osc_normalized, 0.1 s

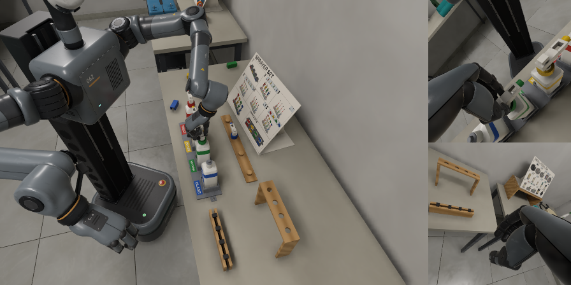R 470 -469 1084, 0 0 -100, 100 0 0, 28, tips 16 24 123, 26 69 124, 6 69 124, -13 40 66. L 488 11 962, 22 9 -97, 89 39 23, 13, tips 19 -31 124, 25 -62 125, 6 -58 124, -14 -43 56. Base. Camera 763 -617 1720, -21 61 -76, 94 33 0

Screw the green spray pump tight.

[0.000, 0.000, 0.000, 0.000, 0.000, 0.000, 0.41, 0.000, 0.000, 0.000, 0.000, 0.000, 0.000, 0.000, 0.000, 0.000, 0.000, 0.000, 0.000, 0.005, 0.001, 0.000, -0.008, -0.011, -0.101, 1.00, 0.000, 0.000, 0.000, 0.000, 0.000, 0.000, 0.000, 0.000, 0.000, 0.000, 0.000, 0.000, 0.000, 0.000, 0.000]
